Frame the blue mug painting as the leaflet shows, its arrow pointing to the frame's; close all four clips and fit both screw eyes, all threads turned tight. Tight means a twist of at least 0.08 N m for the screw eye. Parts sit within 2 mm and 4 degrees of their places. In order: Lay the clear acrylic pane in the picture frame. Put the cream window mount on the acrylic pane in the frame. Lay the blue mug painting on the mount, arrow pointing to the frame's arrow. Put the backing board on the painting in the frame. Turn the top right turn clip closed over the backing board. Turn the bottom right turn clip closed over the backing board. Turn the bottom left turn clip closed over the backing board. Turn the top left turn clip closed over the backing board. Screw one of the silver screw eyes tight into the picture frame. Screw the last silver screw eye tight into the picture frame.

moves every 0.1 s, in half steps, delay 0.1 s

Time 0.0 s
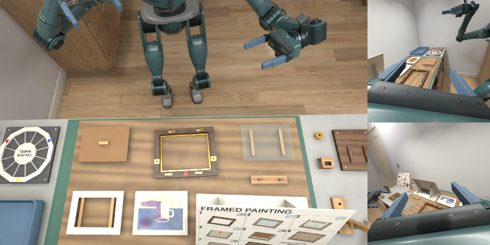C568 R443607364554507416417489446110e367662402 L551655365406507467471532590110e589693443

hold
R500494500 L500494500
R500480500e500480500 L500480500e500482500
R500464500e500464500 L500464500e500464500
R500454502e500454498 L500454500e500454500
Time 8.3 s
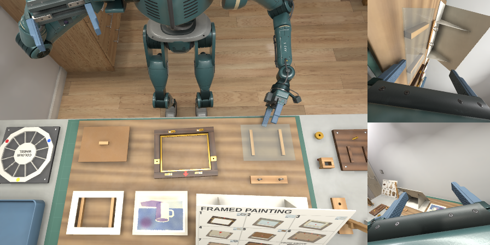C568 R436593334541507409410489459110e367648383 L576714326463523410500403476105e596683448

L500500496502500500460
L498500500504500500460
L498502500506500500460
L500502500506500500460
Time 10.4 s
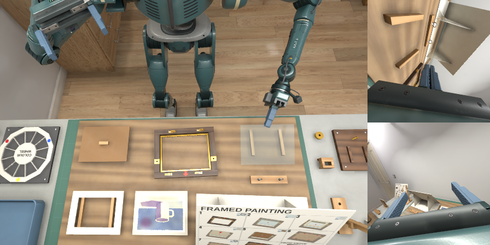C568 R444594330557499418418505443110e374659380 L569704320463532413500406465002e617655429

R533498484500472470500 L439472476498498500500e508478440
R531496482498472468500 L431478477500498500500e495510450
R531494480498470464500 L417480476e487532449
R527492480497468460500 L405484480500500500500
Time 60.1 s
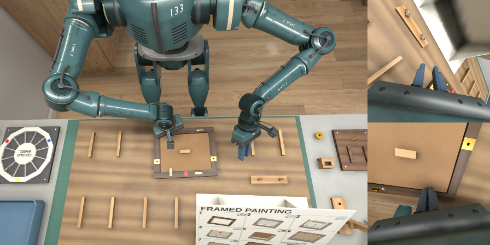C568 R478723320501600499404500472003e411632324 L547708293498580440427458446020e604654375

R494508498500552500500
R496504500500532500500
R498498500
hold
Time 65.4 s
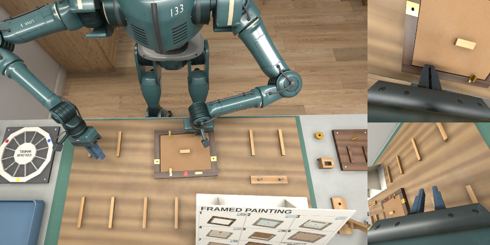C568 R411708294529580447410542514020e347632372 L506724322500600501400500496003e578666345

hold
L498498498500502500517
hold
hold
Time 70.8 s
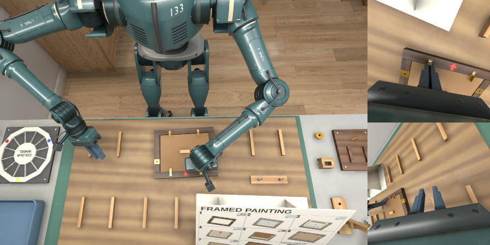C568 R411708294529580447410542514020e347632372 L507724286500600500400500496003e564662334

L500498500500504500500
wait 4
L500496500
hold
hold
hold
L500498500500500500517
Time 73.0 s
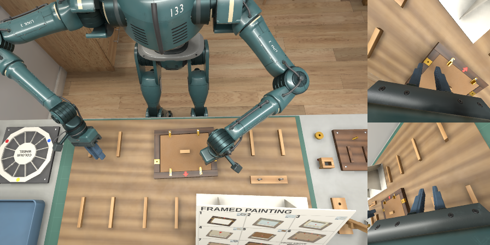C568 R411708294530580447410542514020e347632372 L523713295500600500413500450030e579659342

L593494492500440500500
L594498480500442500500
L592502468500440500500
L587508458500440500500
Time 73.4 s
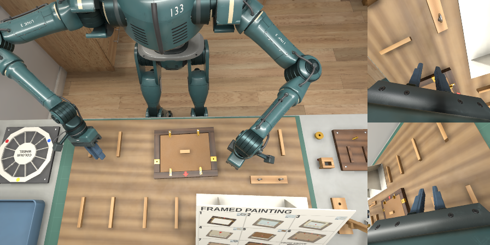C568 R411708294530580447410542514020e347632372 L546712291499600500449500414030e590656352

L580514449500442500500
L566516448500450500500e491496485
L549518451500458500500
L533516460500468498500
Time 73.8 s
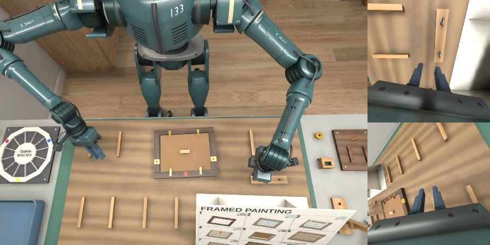C568 R411708294529580447410542514020e347632372 L560715280499600501485500401030e589656350

L518514471498478498500
L509510481498486500500
L507508486500490500500
L505504490
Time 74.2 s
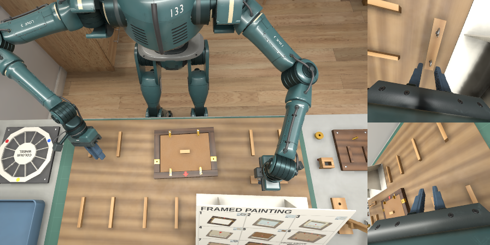C568 R411708294529580447410542514020e347632372 L563718276500600500498500400030e586657347

hold
hold
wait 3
L500502500
hold
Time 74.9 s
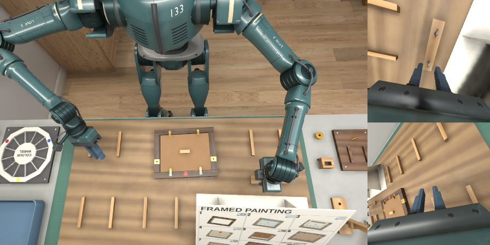C568 R411708294529580447410542514020e347632372 L564718275500600500499500400030e585657346

L500502500
hold
hold
Re502492496 L500510500e498496504
L502520500
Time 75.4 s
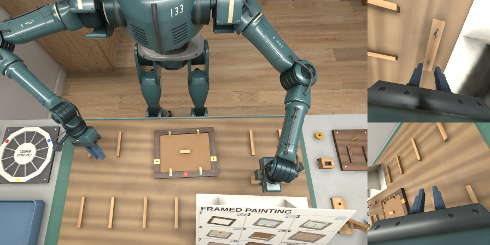C568 R411708294529580447410542514020e347632372 L564719275500600500499500400030e585657347

L502526500
L500526502
L498520500
L500516500
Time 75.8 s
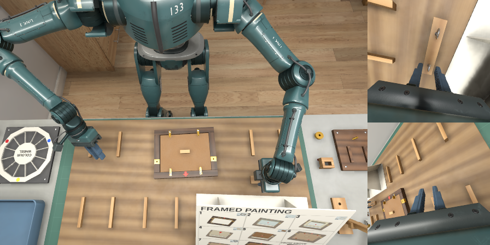C568 R411708294529580447410542514020e348631372 L564724275500600500499500400030e584658347

hold
hold
L500500500500500500470
hold
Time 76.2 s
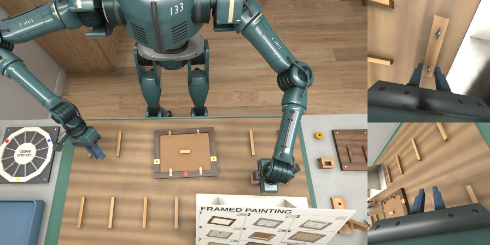C568 R411708294530580447410542514020e348631372 L564725275500600500499500400030e584659347

hold
hold
hold
hold
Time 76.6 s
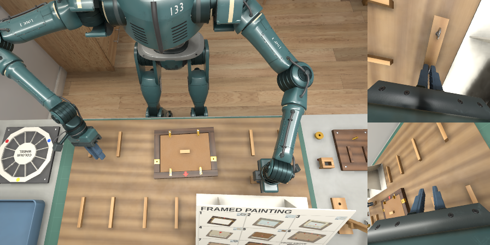C568 R411708294530580447410542514020e348631372 L564725275500600500499500400004e584659347

hold
hold
L498484502
L493468508
L474462528500498500500
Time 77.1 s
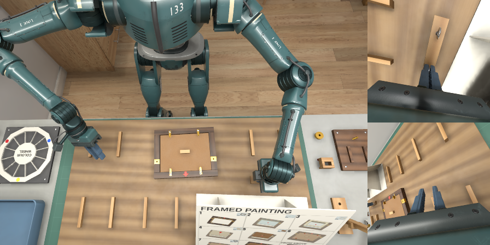C568 R411708294529580447410542514020e348631372 L563723275500600500499500400003e585658347

L449464549
L426470559
L412476558
L400482552502498502500
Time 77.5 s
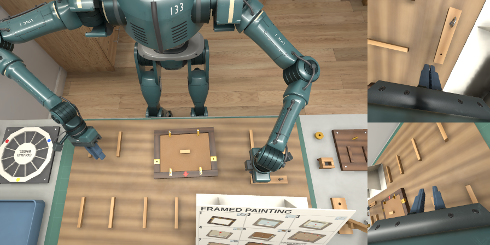C568 R411708294530580447410542514020e348631372 L551716286500600500500500400003e589657351

L395486545
L391490539e468510472
L392492533500498500500
L388492527
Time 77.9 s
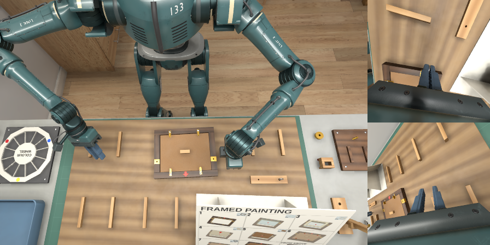C568 R411708294529580447410542514020e348631372 L531713295500600500500500400003e585659348

L386494521
L387496515
L387500511
L385502504500498500500
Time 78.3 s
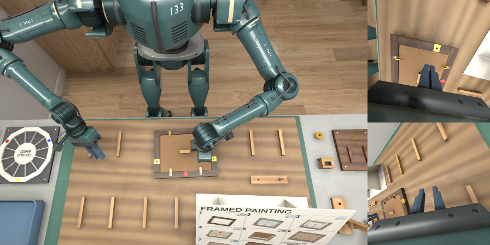C568 R411708294529580447410542514020e348631372 L504712300500600500501500400003e566664337

L386504498
L384508490
L391512483500498502500
L407518476
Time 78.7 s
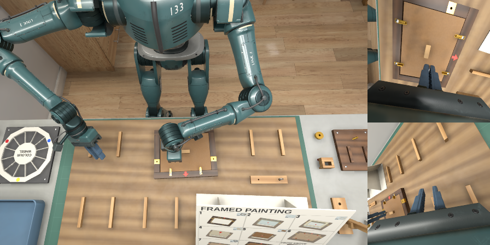C568 R411708294529580447410542514020e348631372 L479713299500600501502501400003e543665330

L426520471
L450520475
L471518482498500500500
L489516489
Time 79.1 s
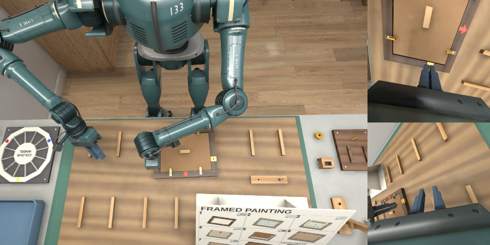C568 R411708294529580447410542514020e348631372 L464717294500600501503501400003e530665329

L496514496
L500510500
hold
hold
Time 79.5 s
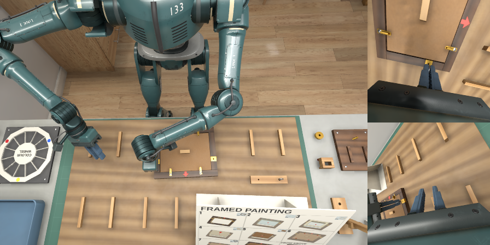C568 R411708294529580447410542514020e348631372 L463720294500600500503500400003e529665330

hold
L502502500
L502506500
L500508500
L500508500
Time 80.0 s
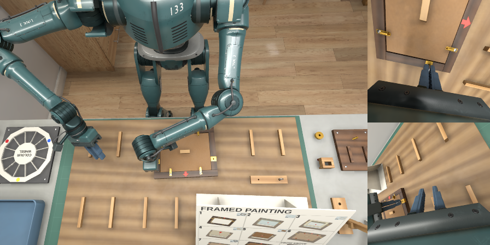C568 R411708294529580447410542514020e348631372 L463721294500600500503500400003e529666330

L500508500
L500508500
L500506500
hold
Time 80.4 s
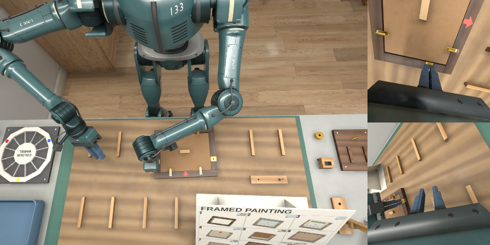C568 R411708294529580447410542514020e348631372 L463722294500600500503500400003e529666330

hold
L500504500500526500500
L500506500500556500500
L500506500500580500500e503482490
L500506500500596500500
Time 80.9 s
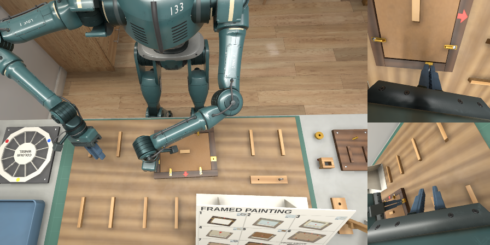C568 R411708294529580447410542514020e348631372 L463722294500600500476500403003e529664329

L500506500500604500500
L500506500500604498500
L500506500500606498500
L500506500500606500500
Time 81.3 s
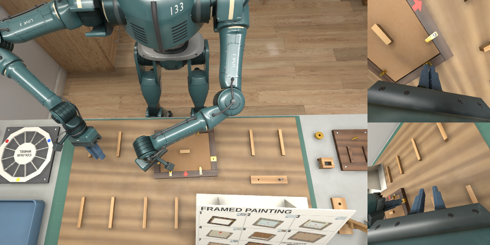C568 R411708294529580447410542514020e348631372 L463722294500600501416500446003e530661328

L500506500500606500500
L500506500500604500500
L500506500500604500500
L500506500500604500500
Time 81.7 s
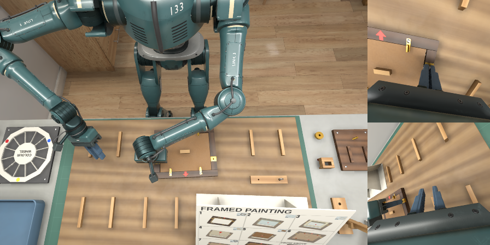C568 R411708294529580447410542514020e348631372 L463722294500600501402500521003e530658327

L500506500500588500500e500486494
L500506500500568500500
L500504500500540500500
L500504500500514500527
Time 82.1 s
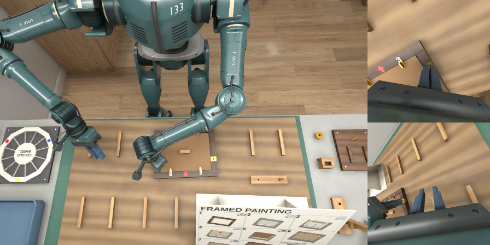C568 R411708294529580447410542514020e348631372 L463722294500600501430500571003e530656326

hold
hold
hold
hold
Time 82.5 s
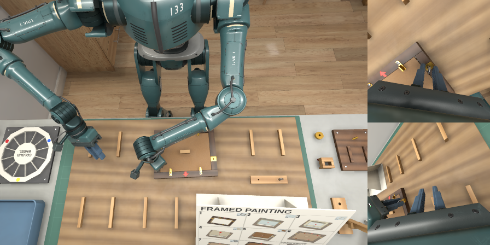C568 R411708294530580447410542514020e348631372 L463723294500600501432500573024e530656326

hold
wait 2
L500498500500470500500
L500498500500438500500
L500500500500412500500
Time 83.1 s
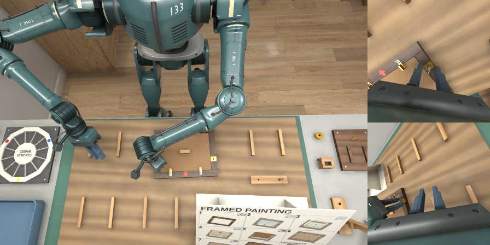C568 R411708294529580447410542514020e348631372 L463722294500600501421499562030e530657326

L500502500500394500500
L500500500500386500500
L500500500500382500500e498510504
L500500500500384500500
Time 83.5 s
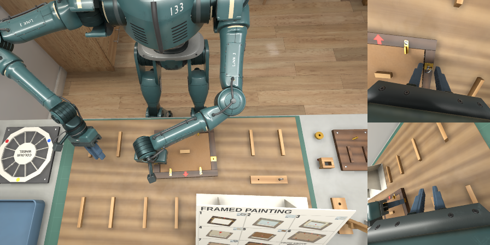C568 R411708294529580447410542514020e348631372 L463723294500600501401500487030e530660327

L500500500500382500500
L500502500500382500500
L500500500500382500500
L500500500500384500500
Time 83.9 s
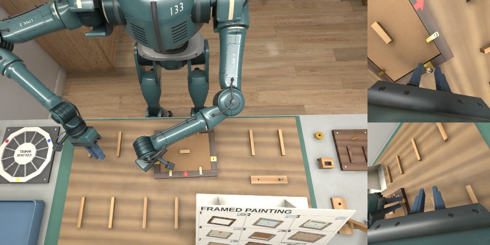C568 R411708294529580447410542514020e348631372 L463723294500600500446500416030e529664329

L500500500500382500500e496514506
L500500500500382500500
L500500500500382500500
L500500500500382500500
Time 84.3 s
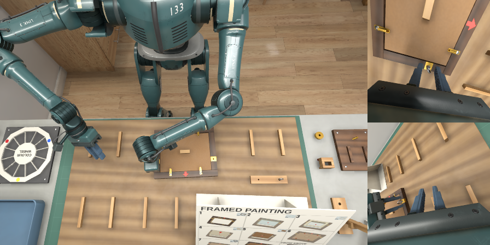C568 R411708294530580447410542514020e348631372 L463722294500600500531500405030e528668331

L500500500500384500500
L500500500500382500500
L502500500500382500500e491516511
L500502500500384500500
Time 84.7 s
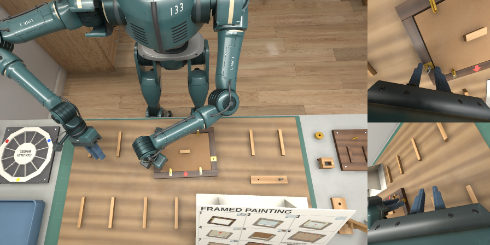C568 R411708294530580447410542514020e348631372 L463723294500600501593500464030e526672334

L500500500500384500500
L500500500500382500500
L500500500498382500500
L500500500498384500500e487518515
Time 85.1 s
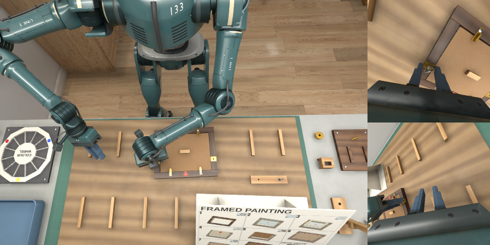C568 R411708294529580447410542514020e348631372 L463722294500600501587500549030e523677338

L500500500500382500500
L500500500500384500500
L500500500500386500500
L500500500498402500500
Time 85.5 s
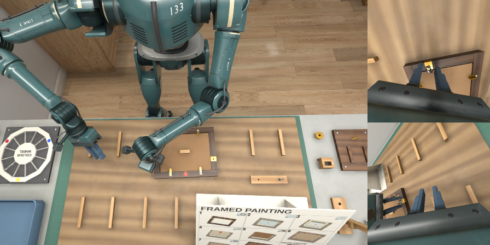C568 R411708294530580447410542514020e348631372 L463723294500600501519499598030e519681342

L500502500498424500470e489510511
L500502500500456500500
hold
hold
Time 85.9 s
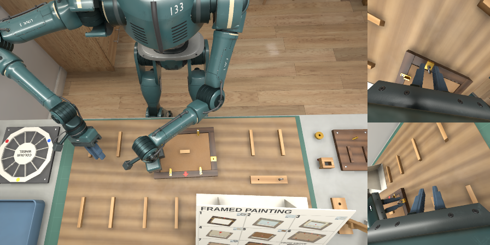C568 R411708294530580447410542514020e348631372 L463723294500600501472499596013e517682343

hold
hold
hold
hold
L500500500500528500500
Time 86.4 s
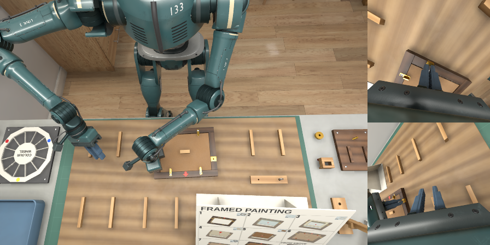C568 R411708294530580447410542514020e348631372 L463723294500600501473499596003e517682343

L500502500500560500500
L500502500500588500500
L500502500500604500500
L500502500500612500500e523480480
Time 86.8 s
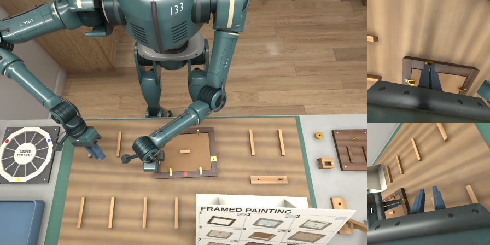C568 R411708294529580447410542514020e348631372 L463723294500600501513499599003e519681341

L500502500500616500500
L500502500500616500500
L500502500500616500500
L500502500500616500500
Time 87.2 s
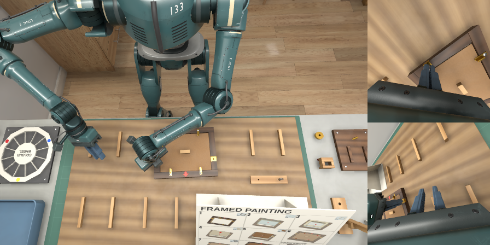C568 R411708294529580447410542514020e348631372 L463723294500600500589500546003e525675336

L500502500500614500500
L500502500500616498500e513476483
L500502500500614498500
L500502500500616500500
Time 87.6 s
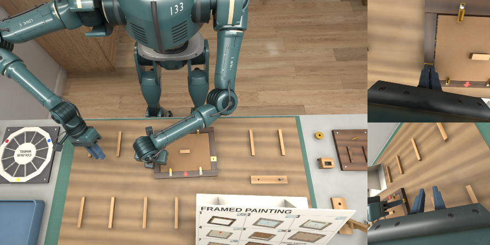C568 R411708294530580447410542514020e348631372 L463723294500600500593500463003e527671333

L500502500500616500500
L500502500500616498500
L500502500500614500500
L500502500500616500500
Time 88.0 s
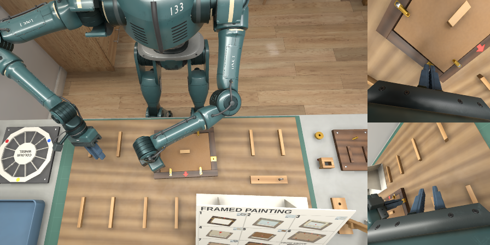C568 R411708294530580447410542514020e348631372 L463723294500600500532501405003e529667331

L500502500500614498500e505476488
L500502500500614498500
L500502500500616500500
L500502500500616500500
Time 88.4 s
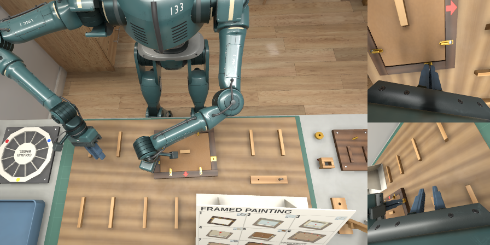C568 R411708294529580447410542514020e348631372 L463723294500600501449500414003e530663328

L500502500498614498500
L500502500500616500500
L500502500500616500500
L500502500498614500500
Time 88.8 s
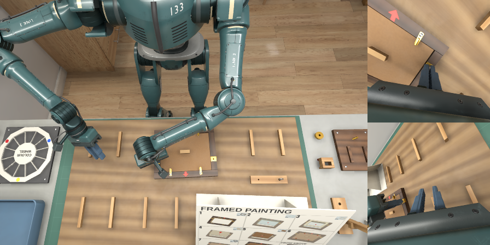C568 R411708294529580447410542514020e348631372 L463723294500600501401500483003e530660327

L500502500500612500500e500482494
L500502500500596500500
L500502500498574500500
L500502500498542500500
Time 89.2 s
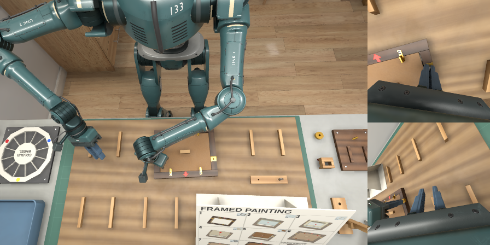C568 R411708294529580447410542514020e348631372 L463723294500600501417499556003e530657326

L500500500500514500527
hold
hold
L498498500
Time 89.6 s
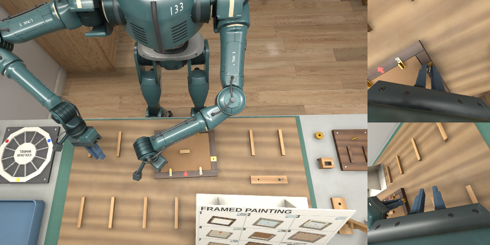C568 R411708294529580447410542514020e348631372 L464723294500600501424499566021e530657326

hold
hold
hold
hold
L500500500500470500500
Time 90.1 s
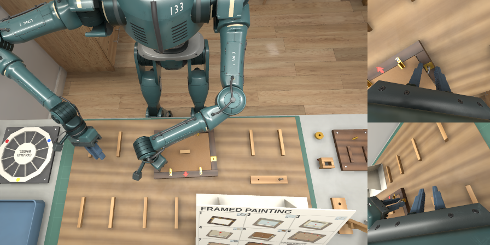C568 R411708294530580447410542514020e348631372 L463723294500600501424500565030e530657326

L500500500500438500500
L500500500500412500500
L500500500498394500500
L500500500498384500500e500508502
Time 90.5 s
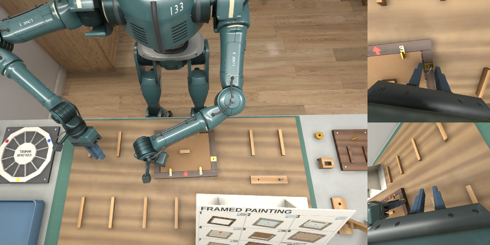C568 R411708294530580447410542514020e348631372 L463723294500600500400500509030e530659327

L500500500500382500500
L500500500500384500500
L500502500500384500500
L500500500500382500500
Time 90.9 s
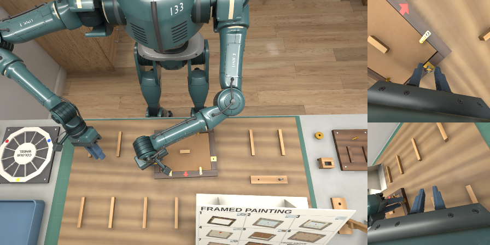C568 R411708294530580447410542514020e348631372 L463723294500600500429500429030e530662328

L500500500500382500500
L500500500500384502500
L500500500500382500500e497514508
L500500500500382500500
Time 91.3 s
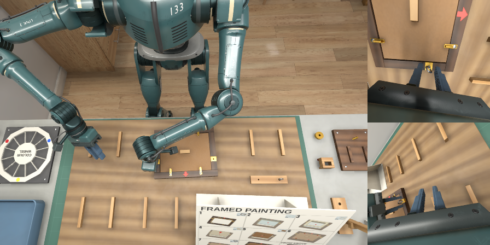C568 R411708294529580447410542514020e348631372 L463723294500600500510500401030e529666330

L500500500500384500500
L500500500500382500500
L500500500500382500500
L500502500500382500500e493518512
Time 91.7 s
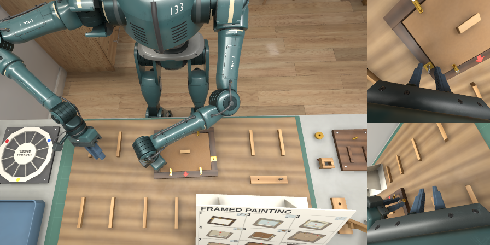C568 R411708294529580447410542514020e348631372 L463723294500600501576500435030e528669332

L500500500500382500500
L500500500498382500500
L500500500498382500500
L500500500500384502500
